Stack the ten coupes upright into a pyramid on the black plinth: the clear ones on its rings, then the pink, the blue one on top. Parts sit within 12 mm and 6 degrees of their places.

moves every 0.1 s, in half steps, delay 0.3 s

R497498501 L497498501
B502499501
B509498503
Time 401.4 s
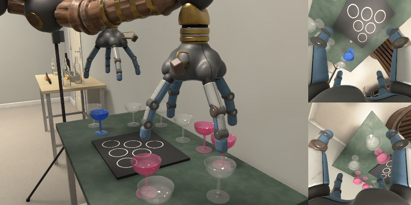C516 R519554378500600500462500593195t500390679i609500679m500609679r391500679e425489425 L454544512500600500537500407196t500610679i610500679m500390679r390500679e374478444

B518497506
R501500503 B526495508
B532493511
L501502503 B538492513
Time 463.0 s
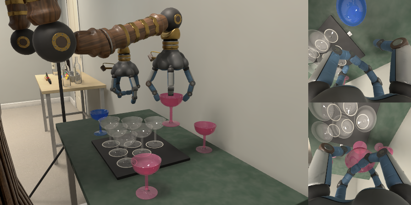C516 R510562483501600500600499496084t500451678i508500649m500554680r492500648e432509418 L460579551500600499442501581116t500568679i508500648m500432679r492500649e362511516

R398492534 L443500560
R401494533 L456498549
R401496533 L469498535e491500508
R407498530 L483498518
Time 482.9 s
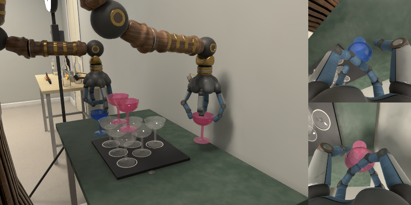C516 R545583498501600500592500461082t500450678i508500649m500551680r492500648e460497435 L428591548500600500442500581116t500568679i508500648m500432679r492500649e329507516

R416438503499530502500
R408448503499530502500
R402460502499530502500
R398474502499528502500
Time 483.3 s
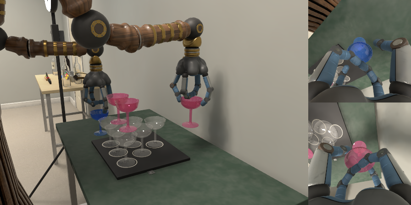C516 R530567499501600501581500442082t500450678i508500649m500551680r492500648e448503431 L428591548500600500442500581116t500568679i508500648m500432679r492500649e329507516

R393488502499528502500
R395496503499528502500
R403498500499528502500
R415498500499524502500
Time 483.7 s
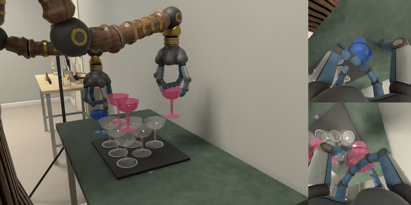C516 R510559499501600501567500426082t500450678i508500649m500551680r492500648e434507425 L428591548500600500442500581116t500568679i508500648m500432679r492500649e329507516

R431500500501518503500
R449500501501514503500
R470500499
hold
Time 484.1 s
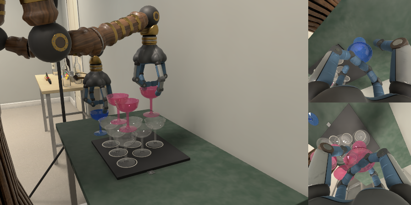C516 R490559500501600500551499414082t500450678i508500649m500551680r492500648e425510419 L428591548500600500442500581116t500568679i508500648m500432679r492500649e329507516

hold
hold
R499514497 L499520497
R499528497 L498538496
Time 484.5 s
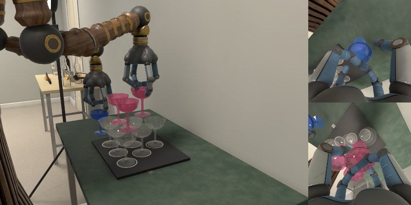C516 R484559500500600500547500412082t500450678i508500649m500551680r492500648e423510418 L428591548500600500442500581116t500568679i508500648m500432679r492500649e329507516

R499532497 L498536496
R501526498 L499524497
R499518497
R499508497
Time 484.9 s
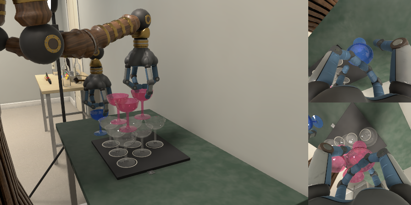C516 R485562500500600500547500412082t500450678i508500649m500551680r492500648e423510418 L428595548500600500442500581116t500568679i508500648m500432679r492500649e330507516

hold
hold
Rt500484500m500510500
Rt500483500m500511501
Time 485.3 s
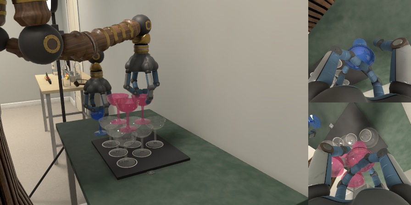C516 R485567500500600500547500412082t500450678i508500649m500551680r492500648e423510417 L428598548500600500442500581116t500568679i508500648m500432679r492500649e330507516

Rt500482500m500512501
Rt500490500m500510500
Rt500498501m500507499 L499500497
Rt500502501m500504499
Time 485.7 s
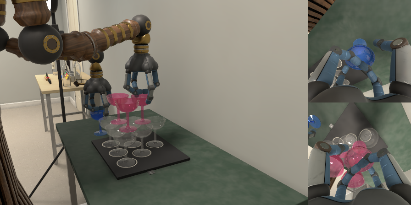C516 R485567500500600500547500412104t500436678i508500649m500560680r492500648e423510417 L428598548500600500442500581116t500568679i508500648m500432679r492500649e330507516

hold
Rt500502500m500500499
L498498499
hold
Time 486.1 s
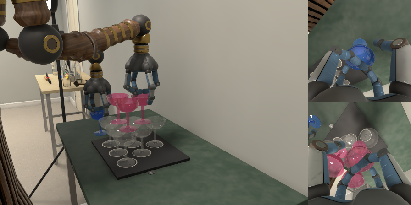C516 R485567500500600500547500412117t500431679i508500649m500567680r492500648e423510417 L428599548500600500442500581116t500568679i508500648m500432679r492500649e330507516

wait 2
Lt500484500m500511500
R499500497
Lt500486500m500511500
Lm500511499
hold
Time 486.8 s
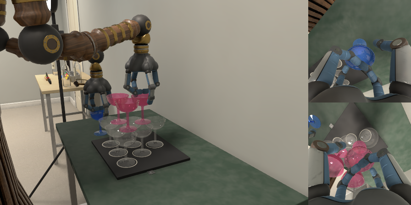C516 R485567500500600500547500412115t500433679i508500649m500567679r492500648e423510417 L428599548500600500442500581102t500559679i508500648m500437680r492500649e330507516

Lm499507499
Lt500498499m499509499
Lt500496499m499511498
Lt500494498m499512498
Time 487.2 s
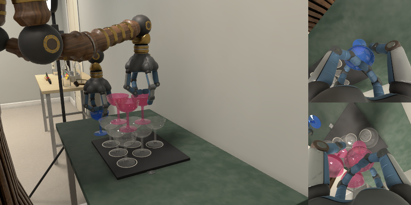C516 R485567500500600500547500412115t500433679i508500649m500567679r492500648e423510417 L428599548500600500442500581085t500551679i508500648m500447679r492500649e330507516

Lt500492497m500512497
Lt500490497
Lt500488496m501512497
hold
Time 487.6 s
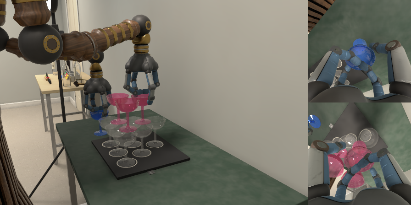C516 R485567500500600500547500412115t500433679i508500649m500567679r492500648e423510417 L428599548500600500442500581083t500552679i508500648m499449679r492500649e330507516

hold
L499498497
hold
hold
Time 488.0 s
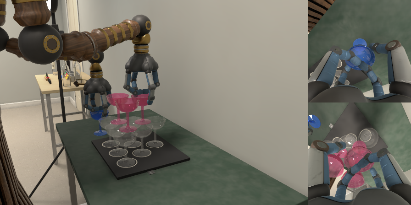C516 R485567500500600500547500412115t500433679i508500649m500567679r492500648e423510417 L428599548500600500442500581082t500550678i508500648m500449680r492500649e330507516

L499496497
R498490499e503492502 L499490497e502492501
R498476499e503478502 L499478497e503478502
R499462497e503464502 L499462497e504464500
R498452496e502458504 L498450499e503458499
R498448496e502458504 L498444499e500458500
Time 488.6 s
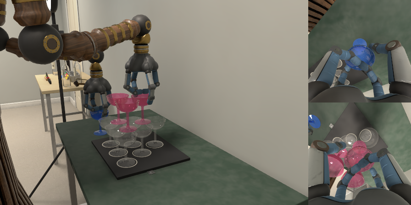C516 R485565500500600500547500412115t500433679i508500649m500567679r492500648e423508417 L428597548500600500442500581082t500550678i508500648m500449680r492500649e330505517

R497452498e502458504 L499452497e502460501
R499456497e503458502 L499456497e504460500
R498458499e503458502 L498458499e504460500
R499458497e502458504 L498458499e503460499
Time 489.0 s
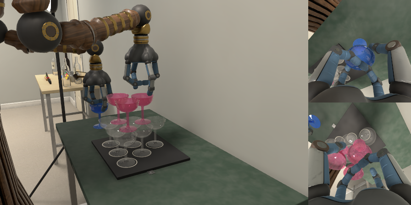C516 R485555500500600500547500412115t500433679i508500649m500567679r492500648e423499417 L428586548500600500442500581082t500550678i508500648m500449680r492500649e330496517

R499460497e502458504 L499460497e503460499
R498460499e503458502 L499460497e503460502
R499460497e503458502 L499460497e503460502
R499468497e502458501 L499466497e504460500
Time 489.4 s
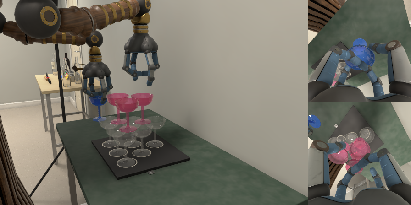C516 R485547500500600500547500412115t500433679i508500649m500567679r492500648e423492417 L428579548500600500442500581082t500550678i508500648m500449680r492500649e330489516

R498482496e501470503 L498480499e505470498
hold
R498498499500500500500
hold
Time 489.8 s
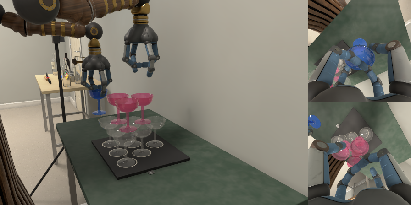C516 R485539500500600500547500412115t500433679i508500649m500567679r492500648e423483417 L428571547500600500442500581082t500550678i508500648m500449680r492500649e330480517

hold
hold
R512502484 L501474494
R528506467 L503450490
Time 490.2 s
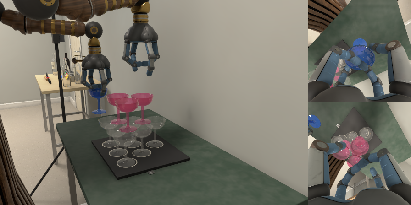C516 R485539500500600500547500412115t500433679i508500649m500567679r492500648e423481417 L428570548500600500442500581082t500550678i508500648m500449680r492500649e330479516

R541510452 L513432482
R551512442 L521422471
R561516438 L531414458
R565516434 L538414450
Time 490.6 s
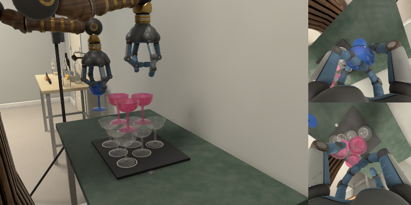C516 R489540496500600500547500412115t500433679i508500649m500567679r492500648e423482416 L428563547500600500442500581082t500550678i508500648m500449680r492500649e330479516

R566516432 L547420442
R566516432 L552428437
R564516431 L554438429
R564516431 L558448422
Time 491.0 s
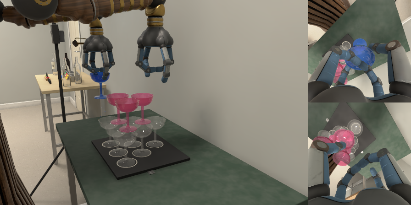C516 R502543482499600500547500412115t500433679i508500649m500567679r492500648e424482414 L436545538500600501442500581082t500550678i508500648m500449680r492500649e335480516

R564516431 L561462420
R564516433 L565474417
R558514439 L566486416
R551514446 L566494416
